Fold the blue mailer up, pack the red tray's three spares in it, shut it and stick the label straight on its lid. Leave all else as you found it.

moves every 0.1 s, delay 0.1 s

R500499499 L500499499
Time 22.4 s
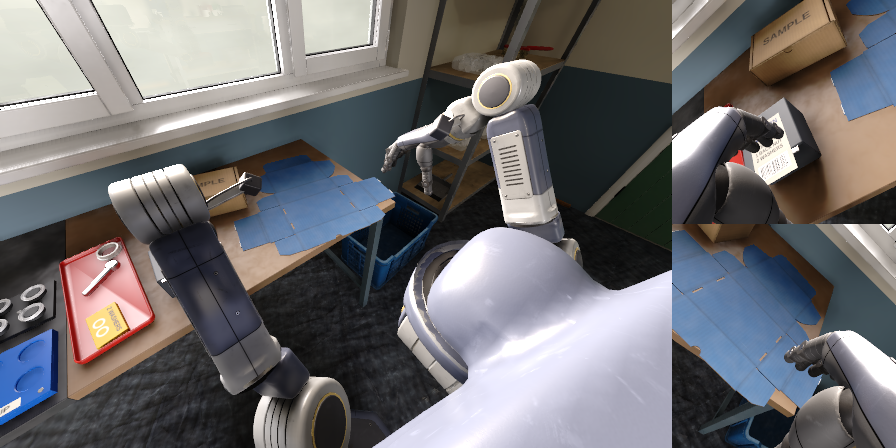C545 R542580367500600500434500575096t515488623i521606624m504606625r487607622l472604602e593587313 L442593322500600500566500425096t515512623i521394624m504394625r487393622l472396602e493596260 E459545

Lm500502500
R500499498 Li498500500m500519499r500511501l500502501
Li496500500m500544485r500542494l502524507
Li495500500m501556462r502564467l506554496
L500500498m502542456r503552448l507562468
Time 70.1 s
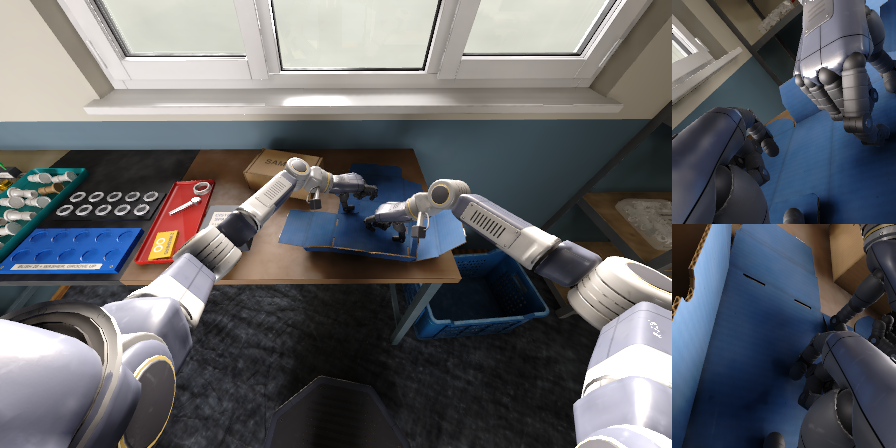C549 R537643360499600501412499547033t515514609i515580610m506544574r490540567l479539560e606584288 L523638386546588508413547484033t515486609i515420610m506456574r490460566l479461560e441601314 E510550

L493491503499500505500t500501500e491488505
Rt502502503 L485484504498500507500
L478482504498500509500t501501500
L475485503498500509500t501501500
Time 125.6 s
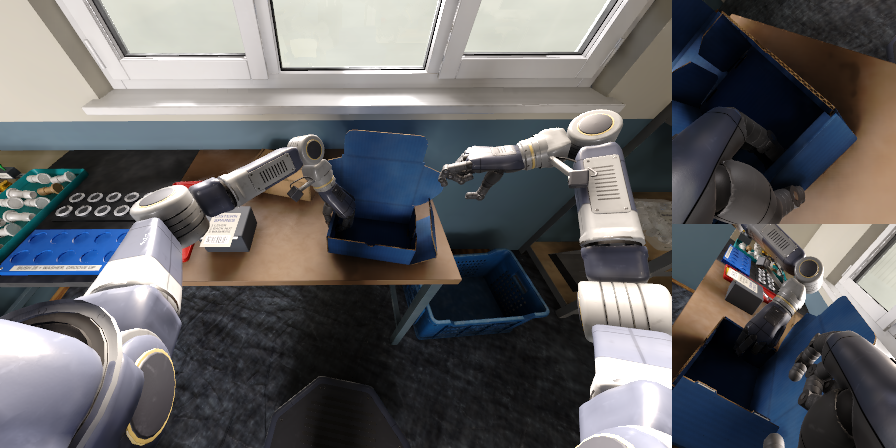C550 R570596355464593505409464520035t515513610i515581612m506544575r490540566l479539559e607589282 L501636362486599506408484537004t517465624i521445623m508447623r490456555l478458551e430580319 E510550

Rt501480513i506521511m499537547
Rt498480507i506514506m501558538
Rt500486501i506508501m501544517
Rt499494499i504503500m501528502
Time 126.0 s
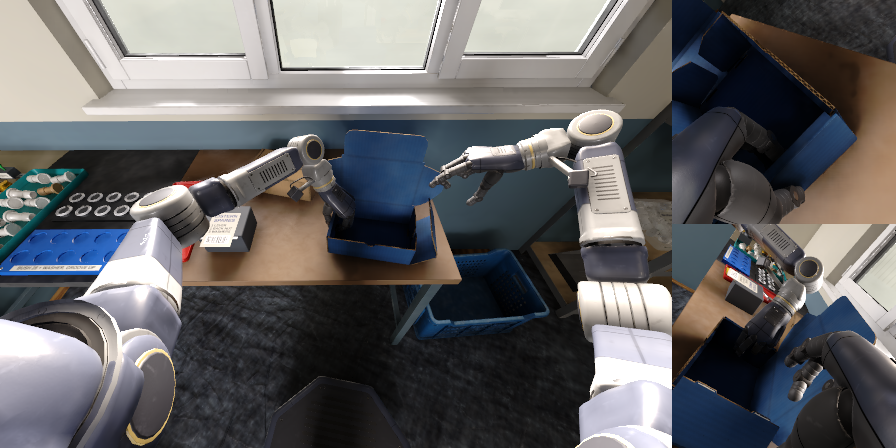C550 R570596355464593504409464520089t515492624i521603625m505587626r490540566l479539559e607589282 L501636362486599506408484537004t517465624i521445623m508447623r490456555l478458551e430580319 E510550

Rm501512499
Lt498460478
R499500499t499509501i500492501m500488500
R500502498501501501500t500516501i500488500m500488500
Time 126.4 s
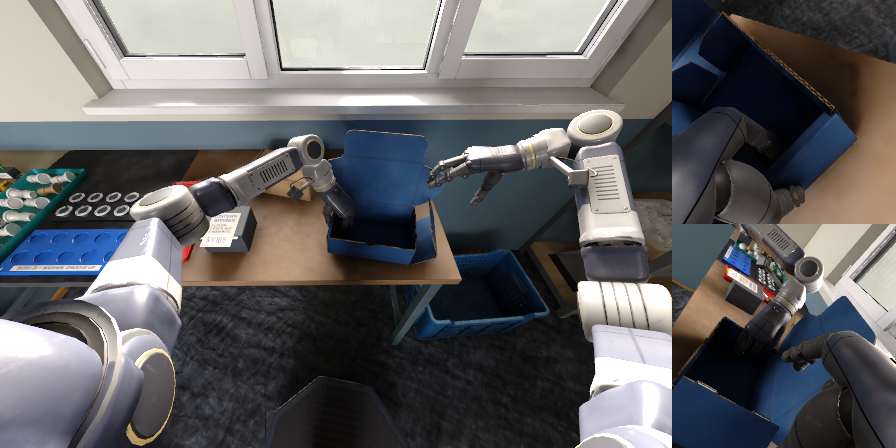C550 R570596355464593504409464520096t515488623i524604625m507606625r490540566l479539559e607589282 L501636362485599506408484537004t517465624i521445623m508447623r490456555l478458551e430580319 E510550

R500505497502502503500t500515501i500490500m500488500
R500508496502502505500t500512500m500488500
R500510495502502506500t500511500i500493499m500488500
R501511495502503506500t500507500i500489500m500490500
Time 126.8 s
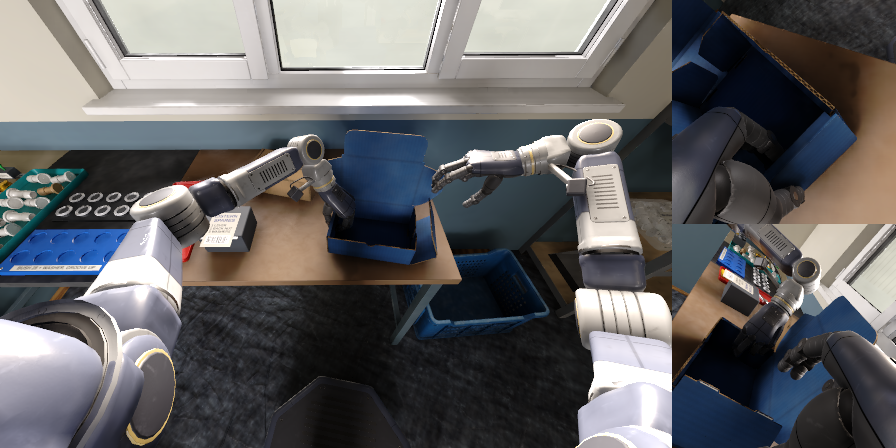C550 R570599355459591507412458521069t515506624i524592626m506588625r490540566l479539559e607594279 L501636362485599506408484537004t517465624i521445623m508447623r490456555l478458551e430580319 E510550

R501511496503503506500t500505500i500490500
R501510496503502506500t500503500i500496500 Lt497460478m497512494
R500510495502502506500m500498500
R500511495502503505500t500509499i500497499m500495499r500500498l500500498
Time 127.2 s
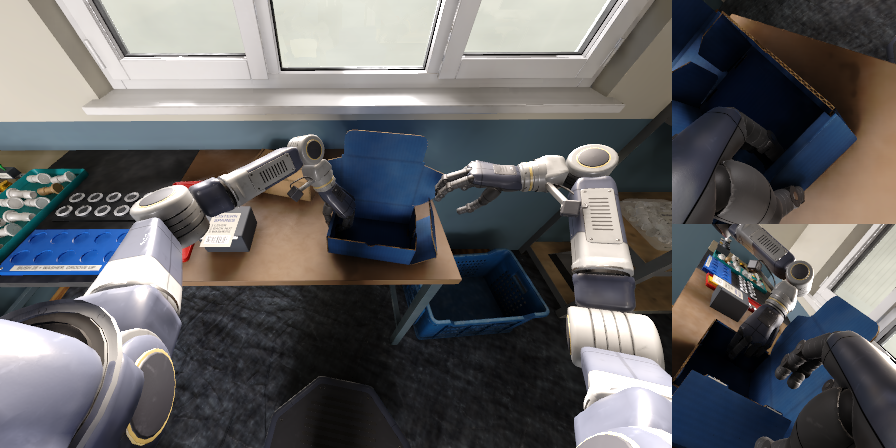C550 R570604353451586513417449523054t515512624i524581626m506581625r490540566l479539559e605601274 L501636362485599505408484537004t516465624i520445624m507447623r490456555l478458551e430580319 E510550

R501512496502503505500t500502500i500498500m500498500r500499500l500499500
R502513496502502506500t500499500i500499500m500501500r500500501l500500501
R502514496502501506500l500500501
R502516497502501505500m500502500
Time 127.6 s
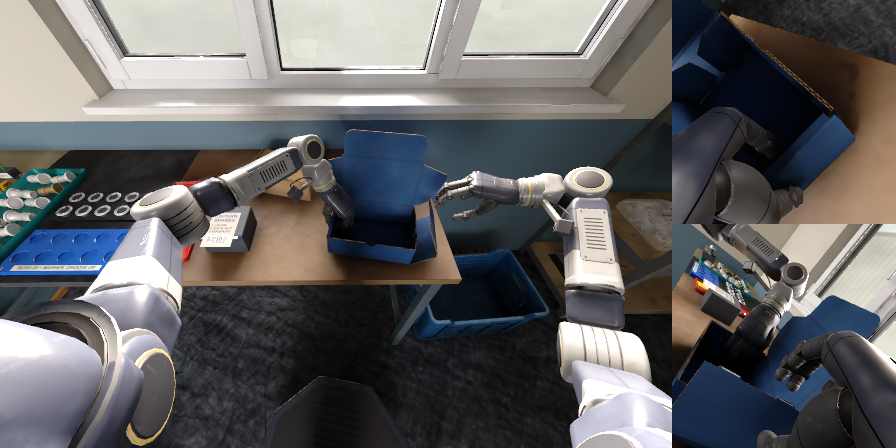C550 R571609352444581517422442524049t515515624i524580625m506579625r490540566l479539560e603607270 L501636362485599505408484537004t516465624i520445624m507447623r490456555l478458551e430580320 E510550

R503518498502501505500
R504519498502500505500
R501517499502500505500 Lt497461478m498511494
R494512500502500505500
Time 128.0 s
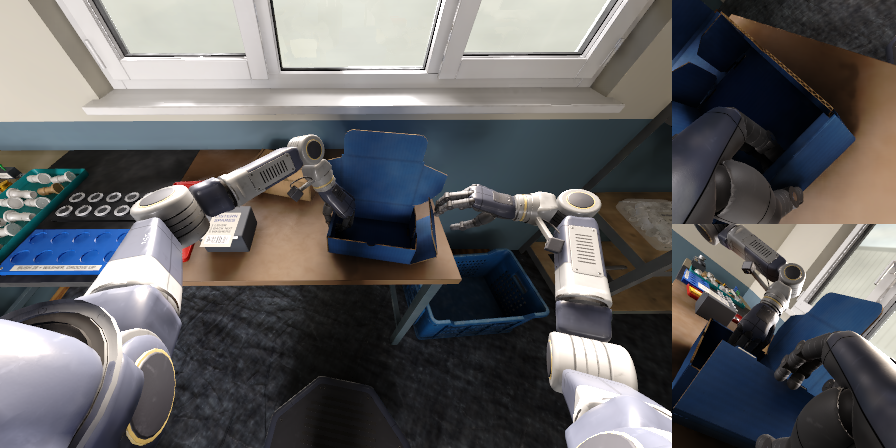C550 R572617351438576520427435523051t515514624i524580625m506580625r490540566l478539560e600611268 L501636362485599505408484537004t516465624i520445624m507447623r490456555l478458551e430580320 E510550

R485506501501500505500
R478501503501500504500e494505500 Lt497461478m502508496
R474499504
R473500504500500498500
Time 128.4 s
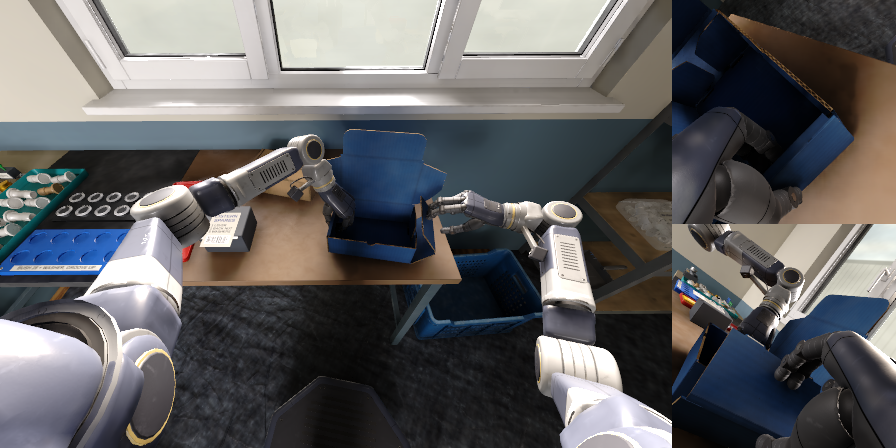C550 R565619352433571521432430522051t515514624i524580625m506580625r490540566l478539560e597614268 L501636362485599505408484537003t515465624i520445624m505447623r490456555l478458551e430580320 E510550

R474504504498500494500i500501500 Lm500511495
R475507504497499490500
R479510503497497488500 Lt496461478m498512494
R485514501497494490500
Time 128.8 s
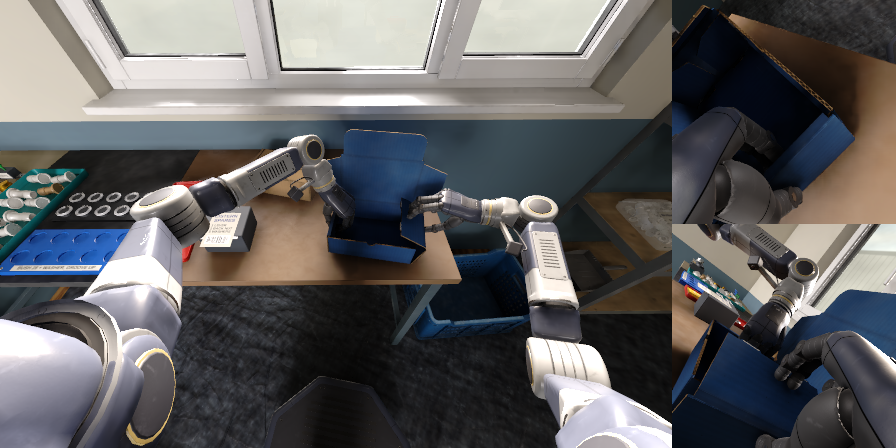C550 R554621354441579518424438522053t515513624i524581625m506581625r490540566l478539560e595614270 L501636362485599506408484537004t515465624i520445624m507447623r490456555l478458551e430580320 E510550

R491515500498494494500
R495512500499495497500 Lm502507496
R498507499500496499500
Ri500499500
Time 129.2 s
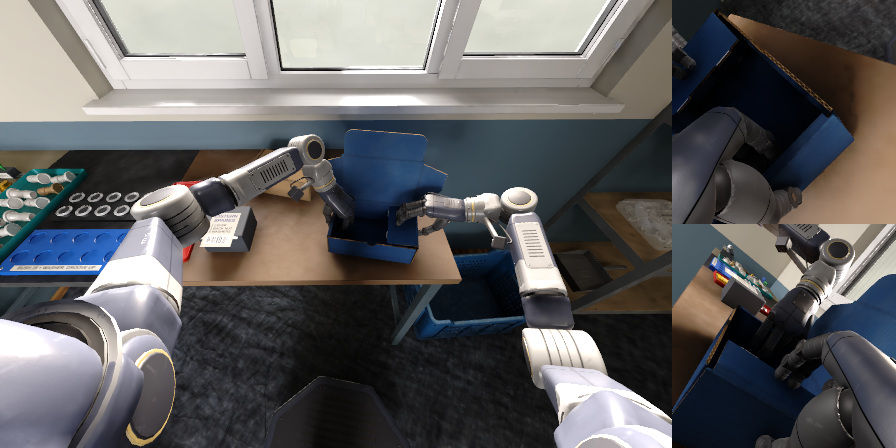C550 R551627354447584511418446518053t515513624i524581625m506581625r490540566l478539560e595612273 L501636362485599505408484537003t514465624i520445624m503448623r490456555l478458551e430580320 E510550

hold
Rm500499500 Lt496461478m501509495
R499500499
Rt501508500i500496500m500496500r500500499l501500499
R499501499500499499500r500500498
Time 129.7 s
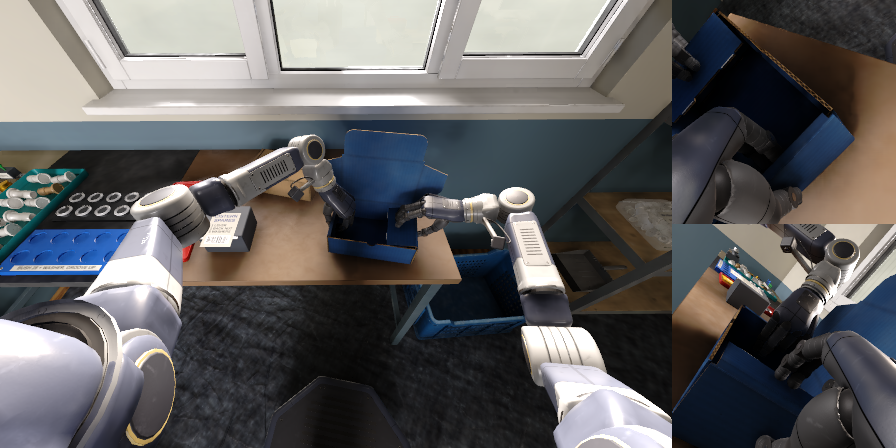C550 R551628354446584511418445517052t515513624i524580625m506580625r490540566l478539559e595612273 L501636362485599506408484537004t515465624i520445624m505447623r490456555l478458551e430580320 E510550

R499503499500498497500r500500497l501500498
R499504499499498496500t500508499i500496499m500496499
R499505499499497496500
R499506499499496496500t500506499i500497500
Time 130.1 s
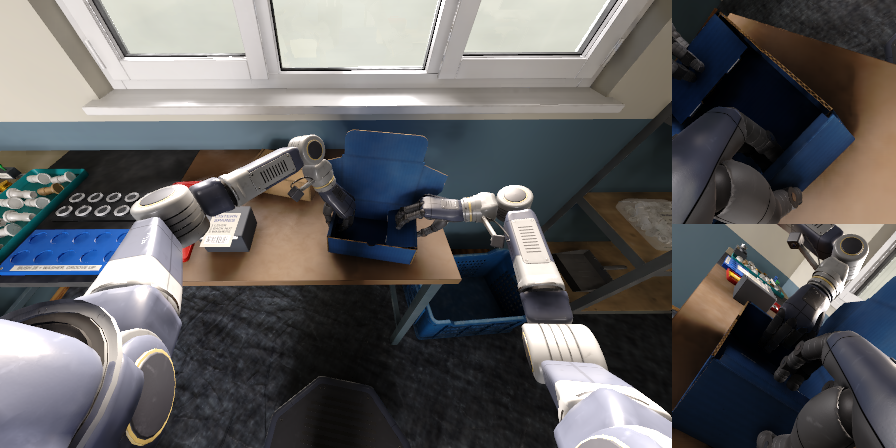C550 R552629354450586509415450514044t515518624i524577625m506577625r490540564l479539558e595610275 L501636362485599506409484537004t514465624i520445624m505447623r490456555l478458551e430580320 E510550

R499506499499496495500
R499506499499496494500t500503500
R500505498499496494500t500504500i500496500m500497500
R501504498500496495500t500504500i500495500m500496500
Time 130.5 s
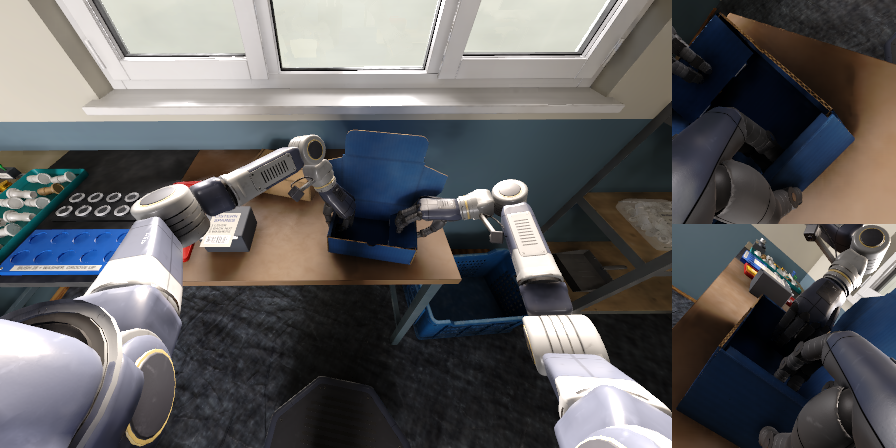C550 R552631354457590505410457510040t515521624i524576625m506576624r490540564l479539557e596608277 L501636362484599506409483537004t514465624i520445624m505447623r490456555l478458551e431580320 E510550

R501504499500496495500t500504500
R500504499499496494500t500504500i500495499m500496500
R500505498499496494500t500504500i500495499
R501505498499497495500i500495499m500497500
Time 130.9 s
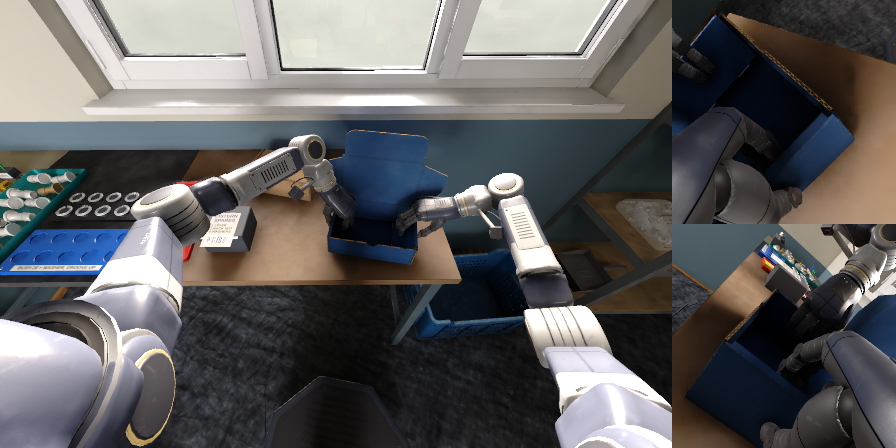C550 R553632354464593502407464505032t515525624i524572625m506572625r490541562l479539557e596605280 L501636362484599506409483537004t514465624i520445624m505447623r490456555l478458551e431580320 E510550

R501505498499497497500t500503500i500495500
R501505499499498498500t500503500i500495500m500497500 Lm500510494
R499505499499499496500t500505499i499494499m500497499r500500501l500501499
R498505499499498492500t500507498i499493498m500496499
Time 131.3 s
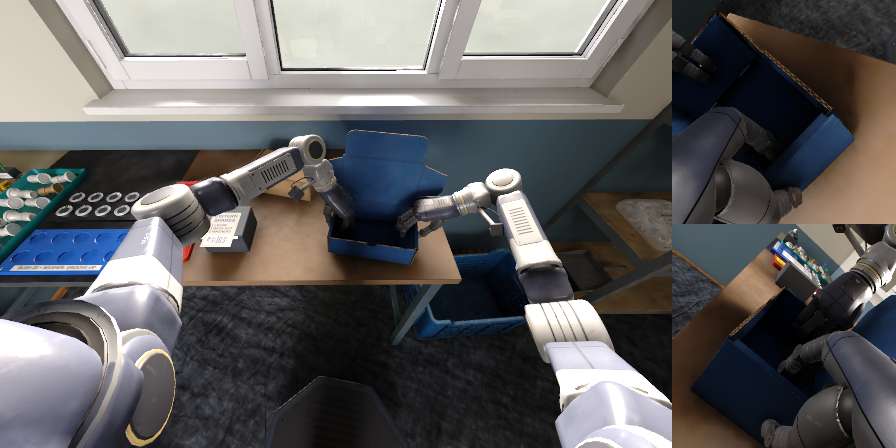C550 R554633354469595502405469502027t515527624i524570625m506569625r490541562l479539557e596604281 L501636362484599506409483537004t515465624i520445624m506447623r490456555l478458551e431580320 E510550

R497506499499497489500t500508498i499493499m500496499e502492506
R496506498499497486500t500508498m500496499r500500501e502491507
R496507498499496484500t500508498i500494499r500500501e500490508 Lm499511493
R496507498499495483500t500509498i500494499m500497500l500500499
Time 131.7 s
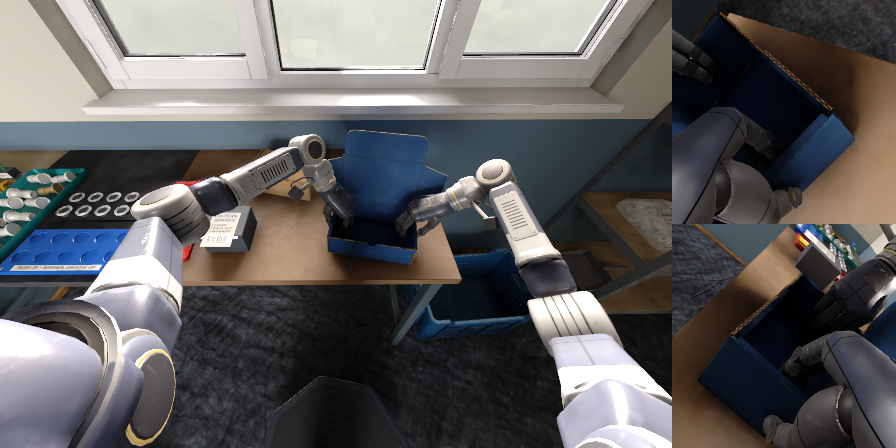C550 R553634353491600501400491497019t515531623i523566625m506564623r490541560l479540556e597600284 L501636362484599506409483537004t514465624i520445624m506447623r490456555l478458551e430580320 E510550

R496508498500495483500t500510498i500494499m500497500
R497508498500495484500t500512497i499492498m500496499r500500501
R499508498500495486500t500513497i499491498
R501508498500496490500t500516496m500496499
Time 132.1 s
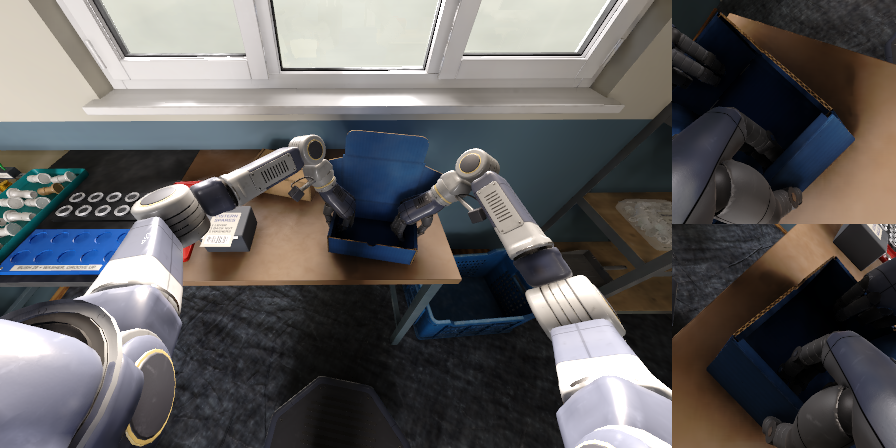C550 R553634353510600502401510491021t516529624i523566625m506563623r490541561l478540555e596596288 L501636362485599506409483537004t514465624i520445624m506447623r490456555l478458551e431580320 E510550

R502508498500498493500t499517495m500496499r500501499l501500499
Rt499519494i500491498m500496499
R503508498t499520493i500490497m500495498
Rt499521492
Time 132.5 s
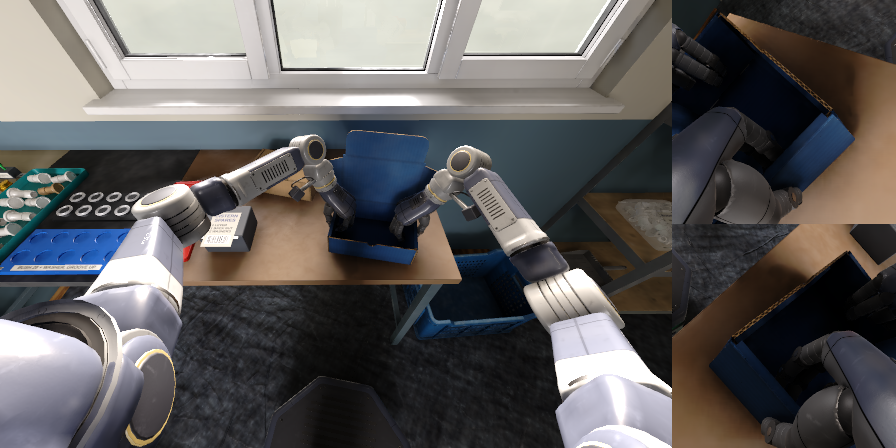C550 R553634353514599502402514489021t516529624i523566625m506563623r490542560l479540555e596595289 L501636362485599506409483537004t514465624i520445624m506447623r490456555l478458551e431580320 E510550

Rt499523492i499489497m500494498r500500499
hold
Rt499524491i499488497l500501499 Lt497478491i501508497m499506497r500500501
Lt500499500i500501500m500501500
Rt499526490i499487497m499493498 Lt500501500i500499500m500498500
Lt499502500i499497500m501497500
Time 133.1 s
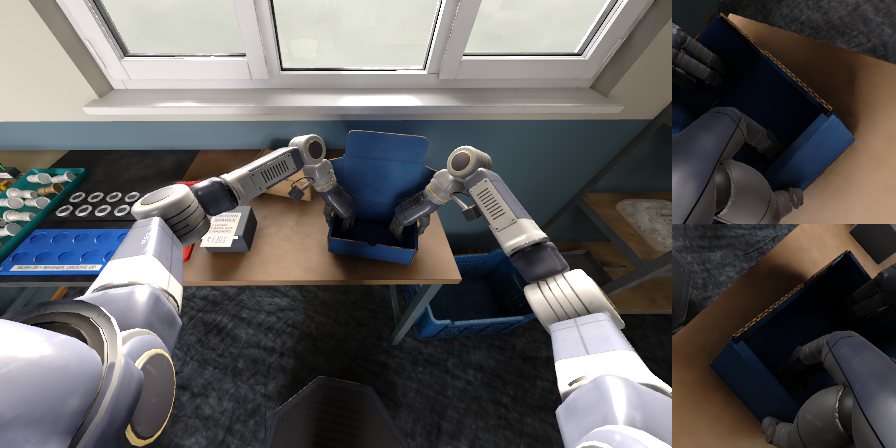C550 R553634353514599502402514489020t516529624i523566624m506563623r490542559l479541554e596595289 L501636362485599506408484537007t515467625i520444624m506446623r490456555l478458551e431580320 E510550

Rt499528489i499486496m500491497r500501499l500500499 Lt499503499i499496500m500495500
Lt499508499i500490500m500490501r500502503l500500501
Rt500530488i499485496m500490497 Lt500517499i501481501m500482502r500501505l500500503
Lt500518500i502480501m500479502r500502507l501501503
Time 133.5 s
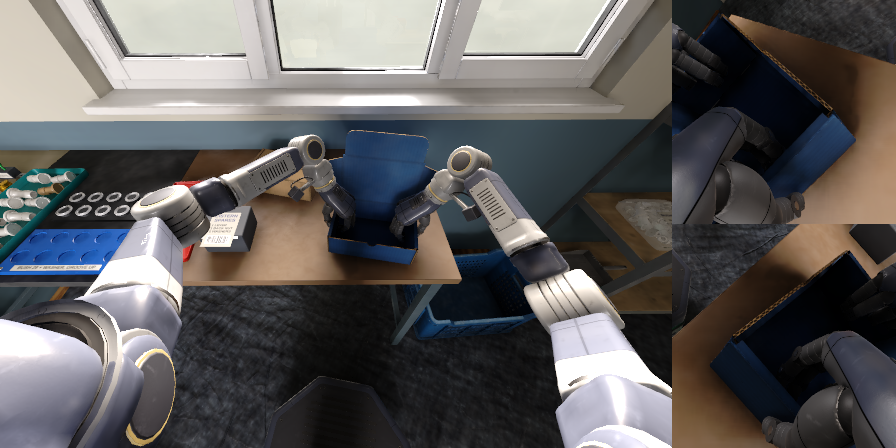C550 R553634353514599502402514490019t516529624i523565624m506562623r490542558l478541553e596595289 L502636362486599506408485537033t515479624i520430625m506432625r490457558l477458553e431580320 E510550

Rt500532486i499485495m499490496r499500499 Lt500512500i502486501m500484501r500503510l501502506
Li503494500r500502508l501501503
Rt500534485i498484495m500489496l500501499 Lr500501507l500500503
Lr500501506l500500502
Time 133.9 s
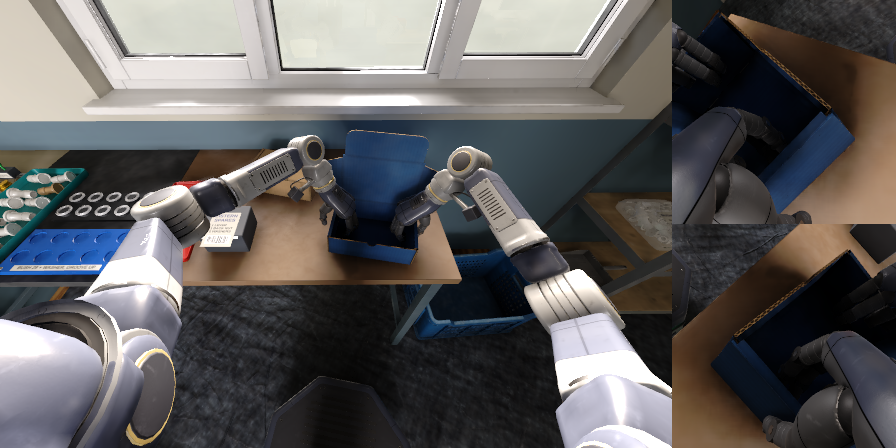C550 R553635353515599502402515490015t515532623i523563624m506560622r489542557l478541552e596595288 L501637362486599505408485537052t514487624i523420625m506420625r490459568l478460557e430581320 E510550

Rt501534485m500490496r500501499
hold
Rt503533484i498484495m499489496 L499499500r501501500l501501501
Rt503531484i499484494r500499499l501500499 L500497499r500500496
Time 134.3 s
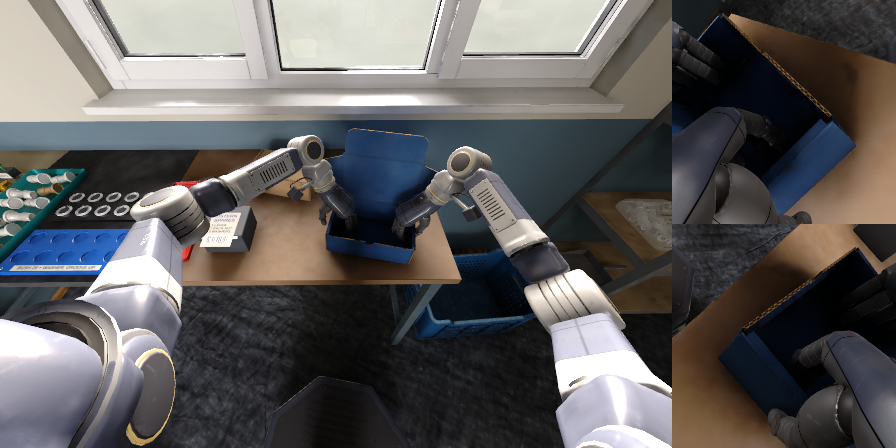C550 R554635353516599502402516489005t514537622i522560623m506556621r489544557l478542552e596595288 L501637362486599505408485537052t514487624i524420625m506420625r490460571l478460559e430581320 E510550

L500490499r500500495
Rt503532484 L501482499r500499496
Rt502532484i497485494 L502474499500499500500
L503469498500498500500
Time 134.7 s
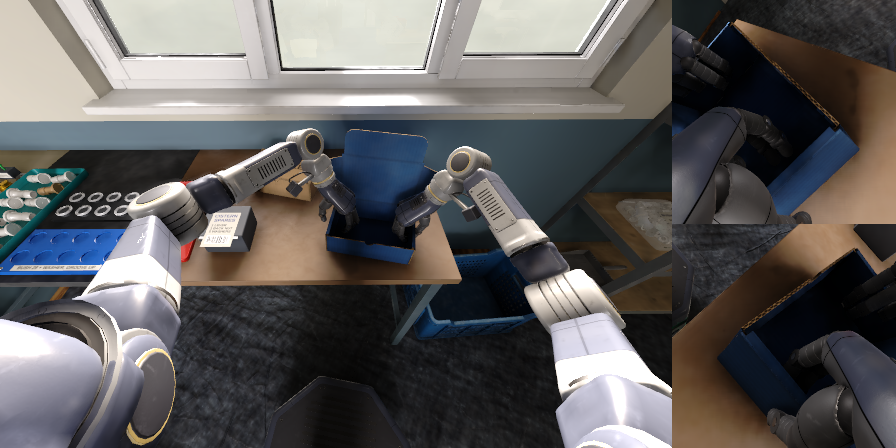C550 R553635353516599502402516489005t515537622i524559624m505555622r490543556l478542551e596595288 L502630362486599505408485536052t514487624i524420625m506420625r490460566l479461559e430578320 E510550

L504469496500494500500e496485502
L506473494500489498500e492488500
L509479491501483497500e488494497
L513485486501476497500e486499495
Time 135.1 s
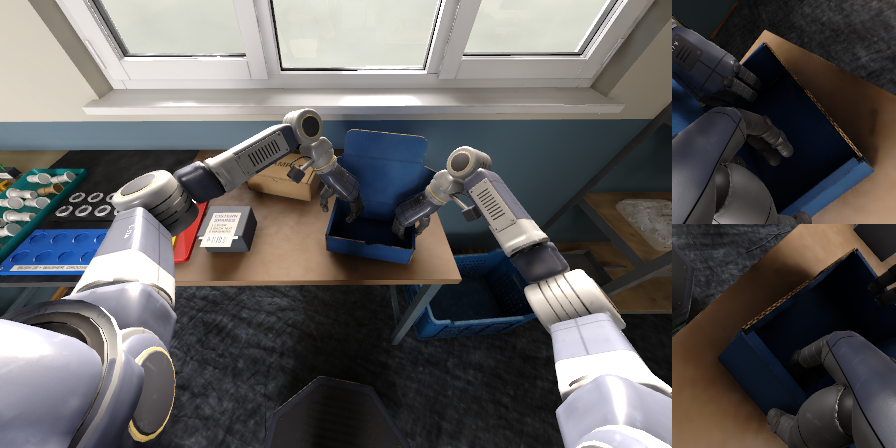C550 R554635353516599502402516489005t515537622i522559624m505555622r490543556l478542551e596595288 L505617359487599504402487516052t514487624i524420625m506420625r490460566l479461559e426573320 E510550

L515489484501471496500e484498494
L517491483501468495500
L517492482501467495500
L517493481501466495500
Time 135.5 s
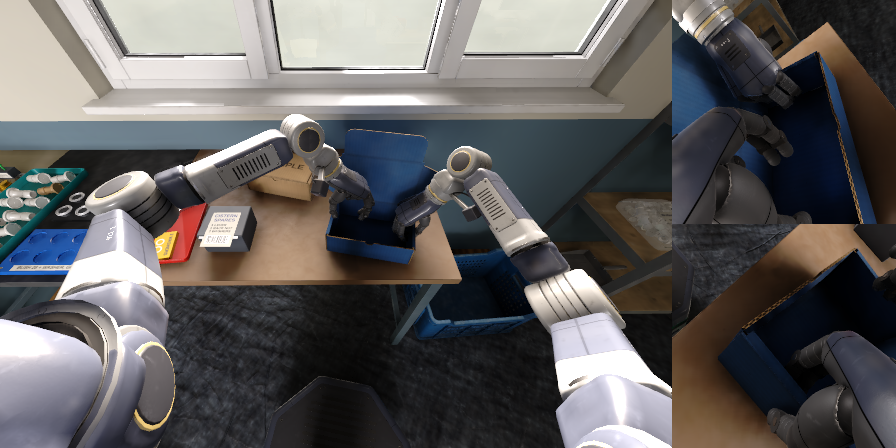C550 R554635353516599502402516489005t515537622i522559624m505555622r490543556l478542551e596595288 L512614352492600501403493475052t514487624i524420625m506420625r490460566l479461559e420571317 E510550

Rt501531484i498484494m500491495 L518494480501466495500
L521495480502467495500e509490506
L524497479504468494500e519492510
L526500478507468493500
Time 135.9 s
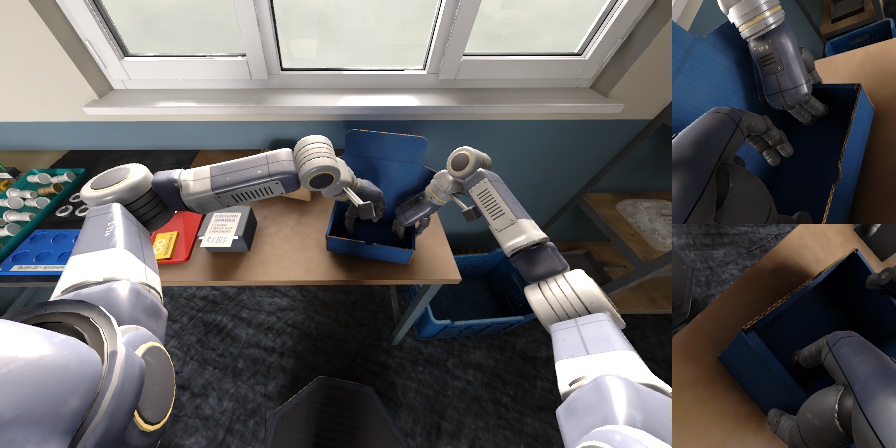C550 R554635353516599502402516489005t515537622i522559624m505555622r490543556l478542551e596595288 L522612343500600504430503428052t514487624i524420625m506420625r490460566l479461559e423568320 E510550

L529503477509468493500
L533506477511468492500
L535508479512471492500e572510509
L535508482512474493500
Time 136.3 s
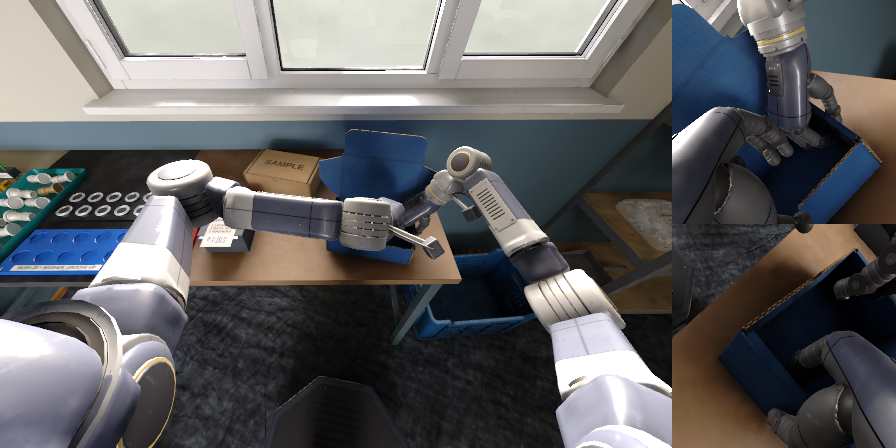C550 R553635353516599502402516489005t515537622i522559624m505555622r490543556l478542551e596595289 L535614335505598520464520409052t514487624i524420625m506420625r490460566l479461559e448571325 E510550

L533508489510480495500
L529508499506488497500
L522507506502495499500
L515505508
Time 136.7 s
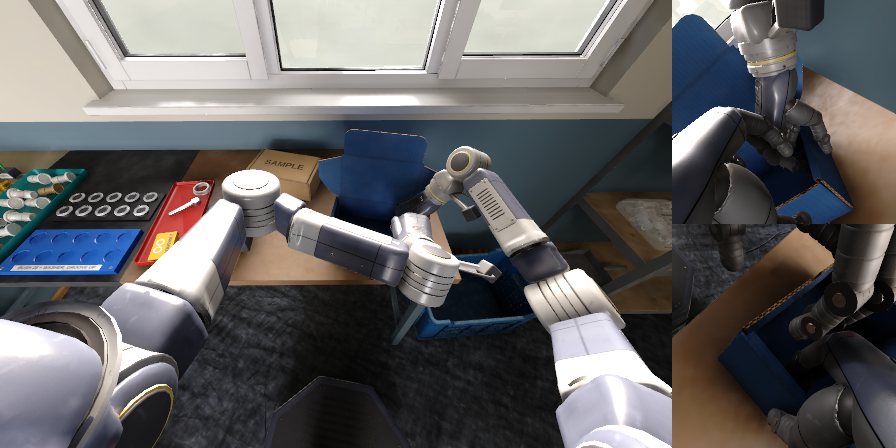C550 R553635353516599502402516489005t515537622i522559624m505555622r490543556l478542551e595595289 L548617334505595531485531406052t514487624i524420625m506420625r490460566l479461559e468575323 E510550

L509502505e507497499
L503500502
hold
Lm500499500
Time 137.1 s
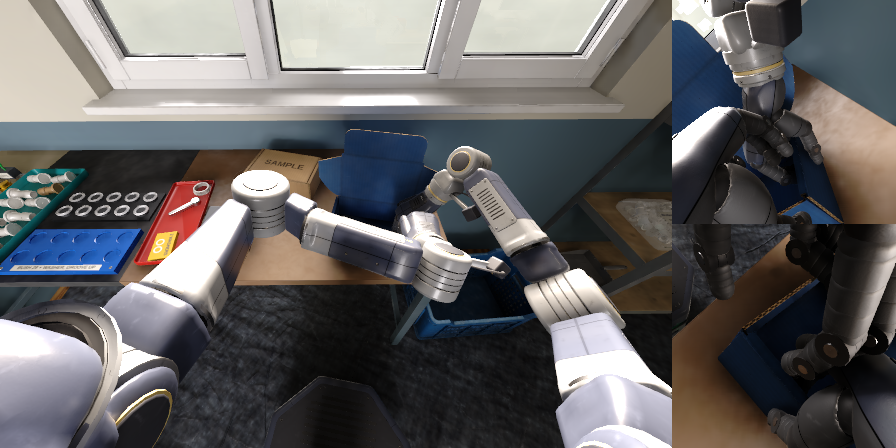C550 R553635353516599502402516489005t515537622i522559624m505555622r490543556l478542551e596595289 L550618336505595530484531406052t514487624i524420625m506421625r490460566l479461559e470574323 E510550

L499500500m500498501
hold
Rt500531484m500490494
L497500500
hold
L498500501
Lm500498500
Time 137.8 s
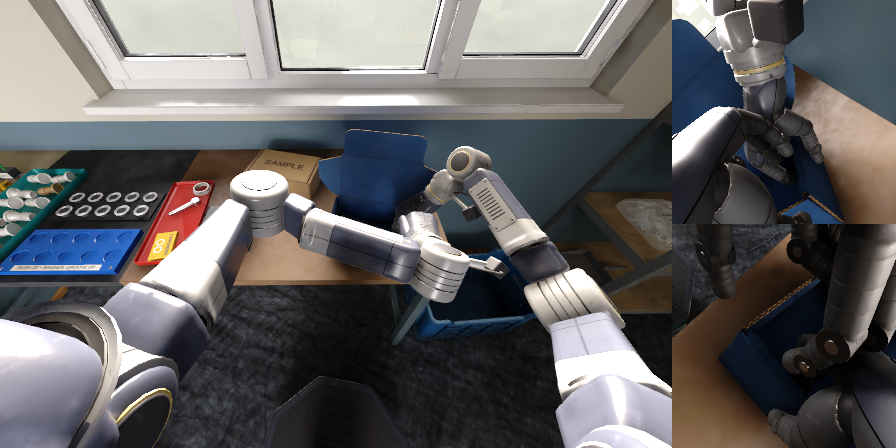C550 R553635353516599502402516489005t514537622i522559624m504555621r490543555l478542551e596595289 L550618336505595530484531406052t514487624i524420625m507420626r490460566l479461559e470574323 E510550

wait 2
L498501500
L496503499m499498499
L493506498500501500500
L491508498
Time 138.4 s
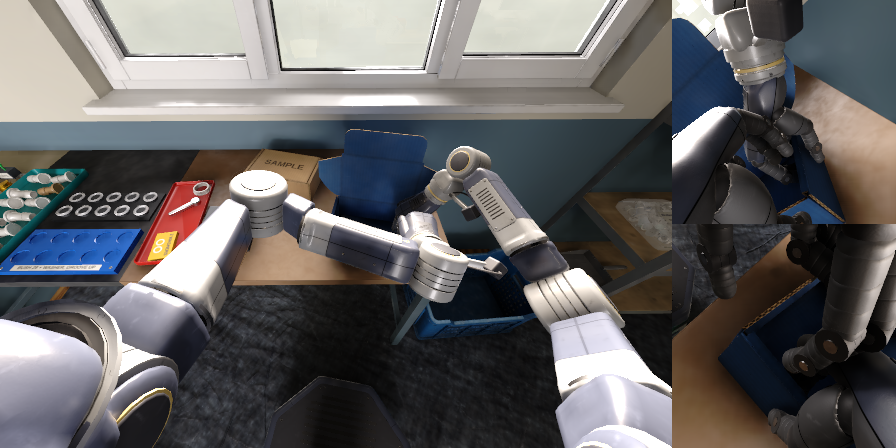C550 R553635353516599502402516489005t514537622i522559624m504555621r490543555l478542551e595595289 L549619335505595531484531406052t514487624i524420625m507419625r490460566l479461559e469575323 E510550

Rt500530485i498483493 L492509498
L494509499m499499501
L496510500500501500500
L498511500
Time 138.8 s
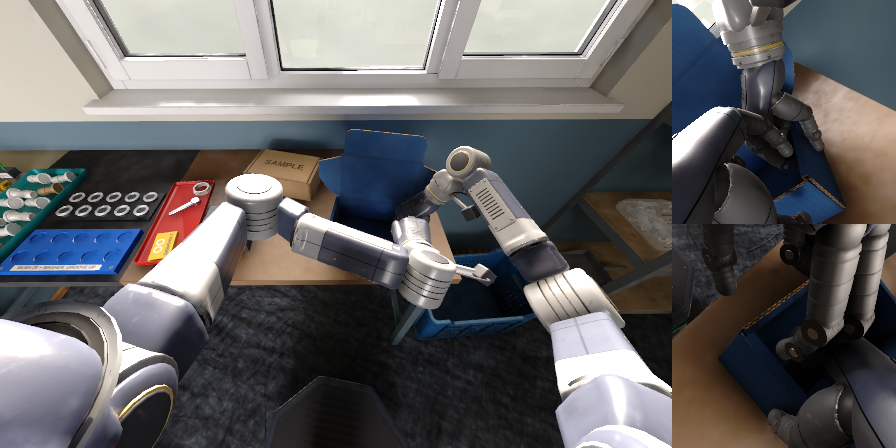C550 R553635353516599502402516489005t514537622i522559624m504555621r489543555l478542551e596595289 L546622335505595531483531407052t514487624i524420625m506419625r490460566l479461559e466577323 E510550

L499511500
L500511500
L500513500i500500501m500499500e500504499
L499513501e501502499
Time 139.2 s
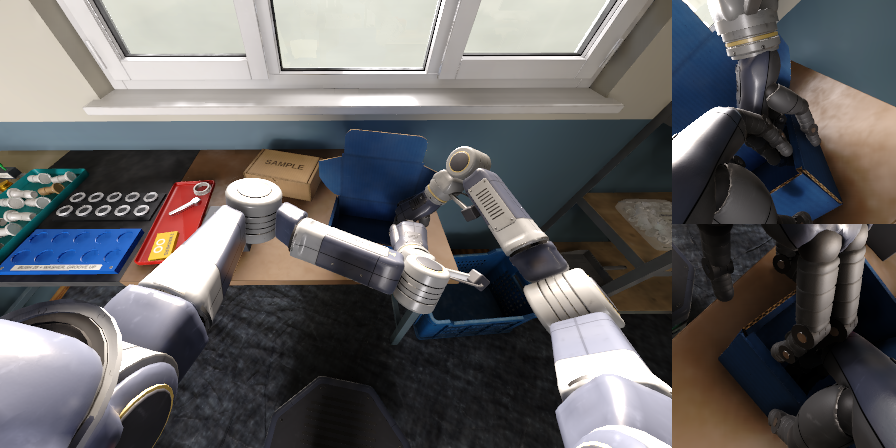C549 R554635354516599502402516490005t514537622i522559624m504555622r490543556l478542551e596595289 L547625335507594533483534407053t514487624i523419624m506419625r490460566l479461559e466579324 E510550

L499513501
hold
Li501502502m500501500
hold
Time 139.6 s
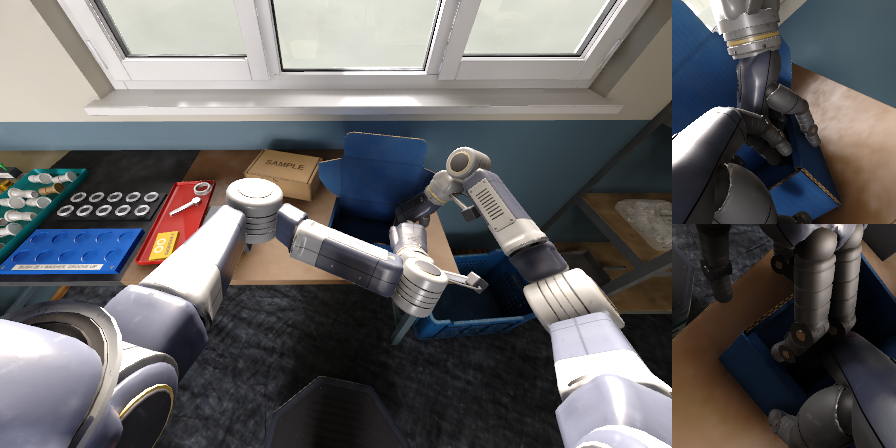C549 R554635354516599502402516489005t514537622i522559624m504555622r490543555l478542551e596595290 L547625335508594534483535408055t514487624i524416625m506419625r490460566l479461559e466579324 E510550

Li501506501
Li500509500
Rt499528487i499485494m501491495 Li499510500
Rt497520492i500489496m501494497 Li499511500
Rt496513496i501493498m501498499 Li499512500
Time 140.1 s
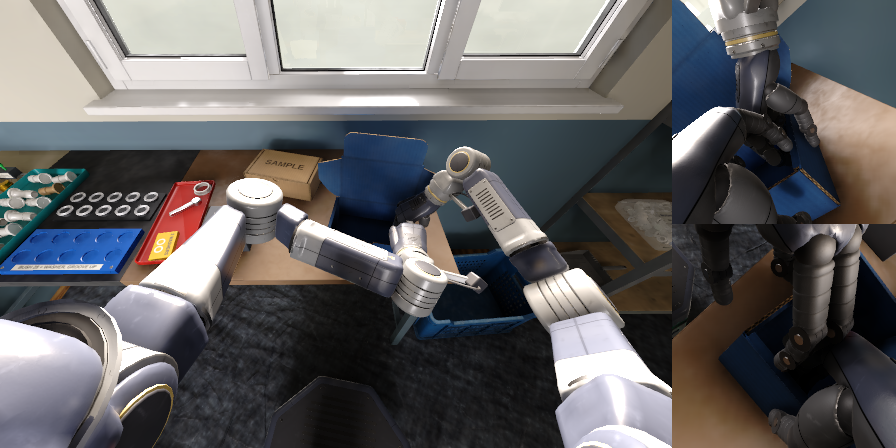C549 R554635354516599502402516489005t514537622i522559624m505555622r490543555l478542551e596595290 L547625335507594534483535408055t514487624i525414626m506420625r490460566l479461559e466579324 E510550

Rt496510497i500495498m501499500 Li499513500
Rt497508498i500496499m501501501 Li498514500m501499500
Rt498507498i500497499m501502501 Li498515499
Rt498506498i500498500m500503501 Li498516499
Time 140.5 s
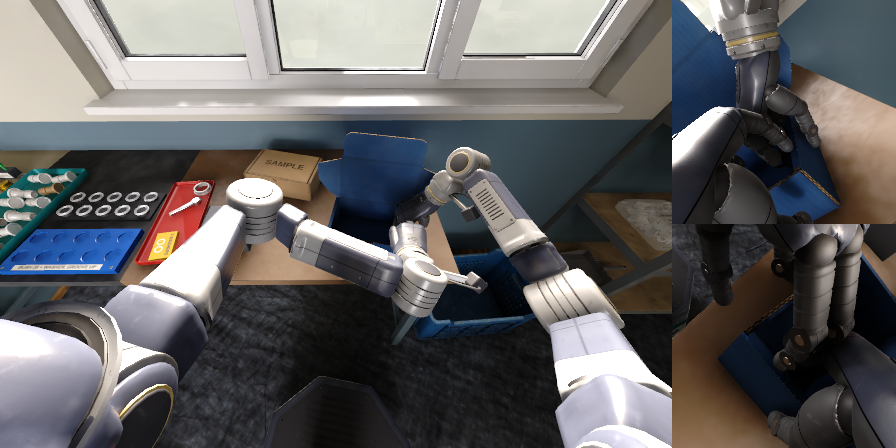C549 R553635354516599502402516489007t513536623i523560624m506556622r490543555l478542551e596595289 L547625335508594534483535408055t514487624i525415626m506420625r490460566l479461559e466579324 E510550

Rt499505498 Li498517499m500499500
Rt499503499m500502501 L498511499i498517499
Rt500503499i500498499 L498513499i497518498
Rt500505499i500496499m500499500r500500501 L498515499i497519498m500498500
Rm500499500 L497517499
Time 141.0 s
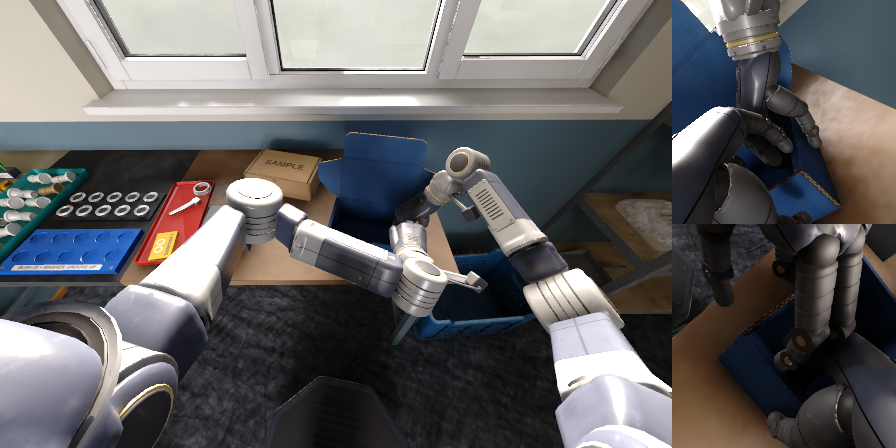C549 R553636354516599502402516489010t513535623i523560625m506559624r490543555l478542551e596595289 L547625336508593535483536408054t514487624i524416626m507421625r490460566l479461559e466579323 E510550

Rt500505499 L497519499i498520498
L497520499i498521497m500497500
L497520499
Li497522497
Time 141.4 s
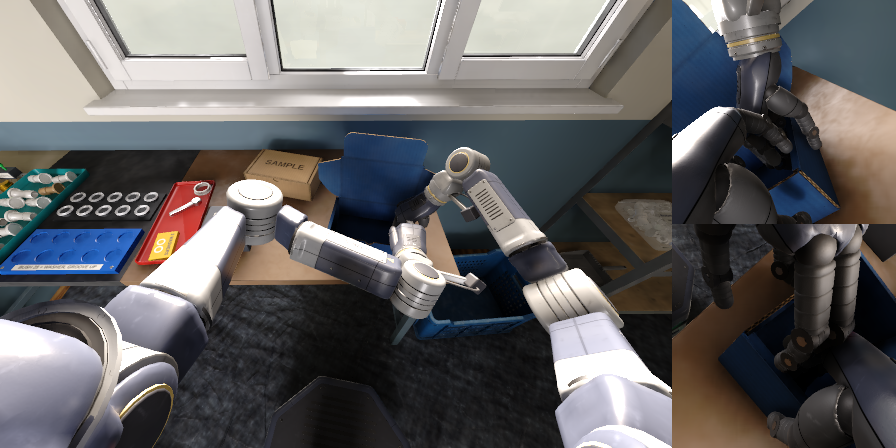C549 R553636354516599502402516489009t513535624i524560625m506558624r490543555l478542551e596595290 L547626336509593536484537409054t514487624i524415625m507420625r490460566l479461559e466580324 E510550

Li497523497
Li497524497m499497500
Li497525497
Li497526497
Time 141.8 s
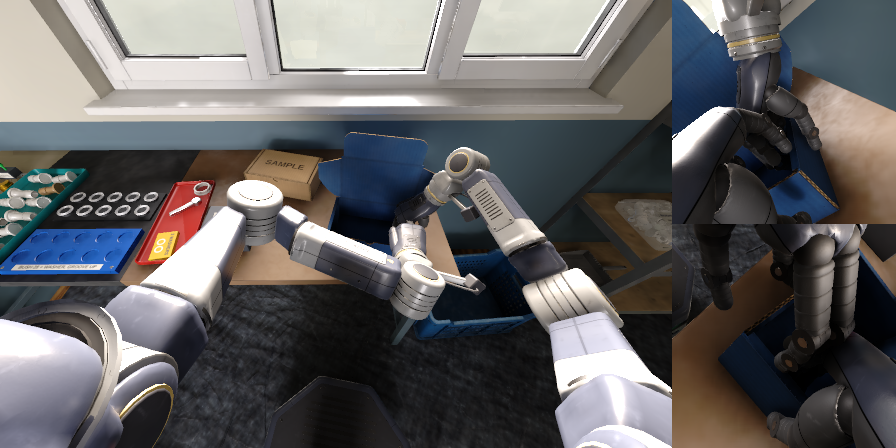C549 R553636354516599502402516489009t513535624i524560625m506558624r490543555l478542551e596595290 L547626336509593537484538409054t514487624i524416625m506420625r490460566l479461559e466580324 E510550

Rt501504499i500497499 Lt501504500i498522498m500493500
Rt500502500i500499500 L496517499t501512501i498514501m500483500
Rt500499500i500501500m500501500 L496515499i498513501m500481499
Rt500498500i500502500m500502500 L497510499t500508500i497512502m500482499
Rt500497500i500503500m500504500 L498504501i498513501m500485498
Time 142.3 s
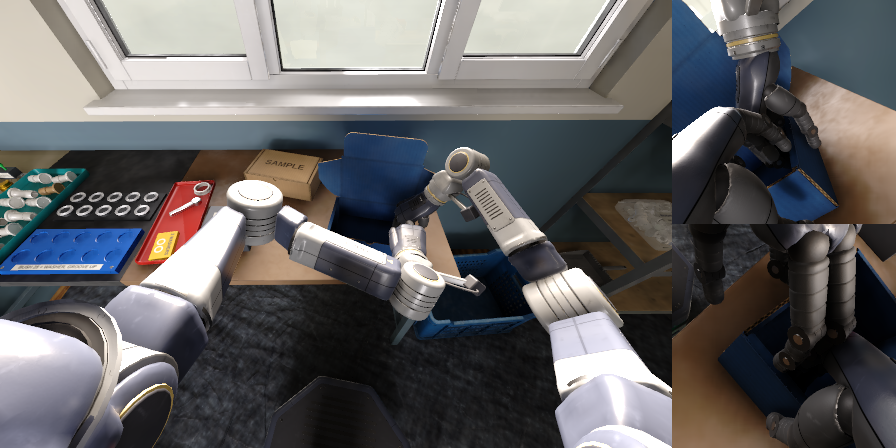C549 R553636354516599502402516489011t513534624i524561625m506558624r490543556l478542551e595595290 L547626335509593535483536408072t515498625i524412626m506411625r490460566l479461559e466580324 E510550

R501501499t500496500i500504500m500505500 L498497502i498513501
R500498498t500493500i500506500m500508501r500500503l500499501 L497490501i498512500e500492502
R499488497t501494500i500506500m500507501r500498506l501498505 L495480495i498510500m500489499e500488503
R499477496t501495500m500505501r500499504l500498504 L492472490498500501500i500504500m499489499e499486503
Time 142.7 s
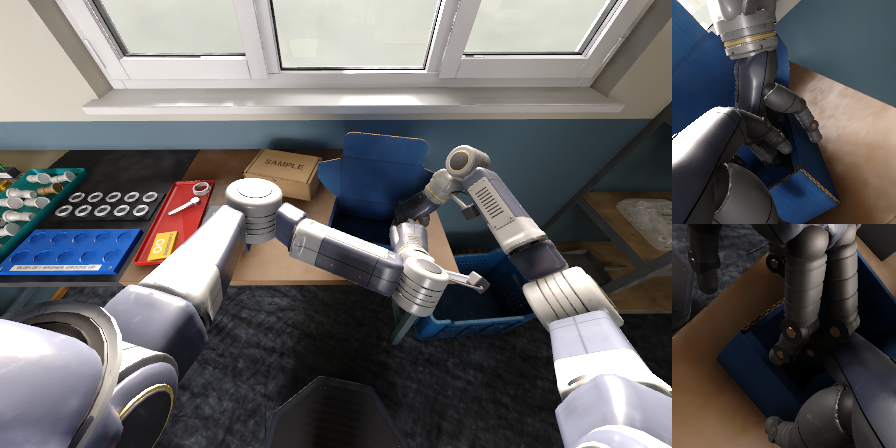C550 R553634353515599500402515489022t513528624i524566625m506565624r490543557l478541551e595594289 L546623333506595531482532407070t515499624i522421627m507407625r490460566l479461559e466577323 E510550

R499469496m500503501r500498506l501498504 L478473493496503501500i502489499e477488506
R500465496l500499505 L461478501494507502500i502486499m498496499e451489507
R503463493i500500501r500498503 L447483511492511503500i502488499m498499500e427488503
R507462488r500500502 L440487515490514504500i501494499m499504500e413490493
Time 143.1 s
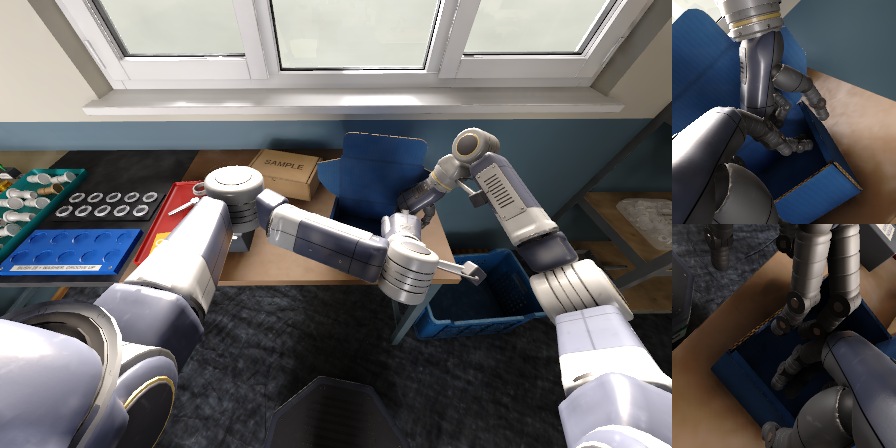C550 R553619351516599502402516489029t514525624i524569625m506569625r490540564l478539558e597589291 L531613333506597523472523407080t515499624i523410626m506398624r490460566l479461559e447572325 E510550

R515464482500501501500r500500502 L436489514490514504500m500508501e408489481
R523467478500504502500e526485486 L436490512491514503500m501508501e411491467
R530474479499511504500e534482477 L436492511493514503500i500499500e417494456
R535481484498519506500e531489472 L435495510495514503500e426496447
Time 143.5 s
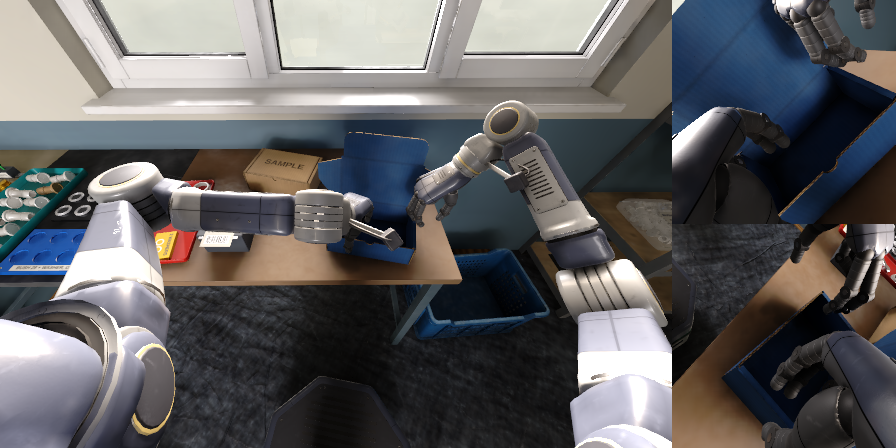C550 R561606344514599501401514494029t514525624i524569626m506569625r490540566l478539559e609583284 L507609337504599510454511412077t515499624i524408625m506406625r490460566l479461559e410568311 E510550

R539487490497526509500e524502470 L433498508496514503500m500501500e436499439
R541490494497530511500e519510468 L431500507497514502500e447502434
R542492494497532511500e515513467 L430501506498514501500e458505433
R542492494498533511500e512513468 L430502504499514501500e470509437
